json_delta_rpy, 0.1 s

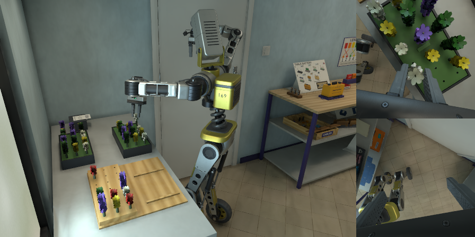R 297 -358 475, 0 0 -100, 0 -100 0, 110. L 451 172 173, -3 26 -97, 99 10 0, 28. Base. Camera -467 1410 839, 41 -81 -41, -89 -45 0

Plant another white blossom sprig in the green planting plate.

{"left": {"position": {"x": -0.1, "y": -0.6, "z": -10.4}, "grip": 0.01}}
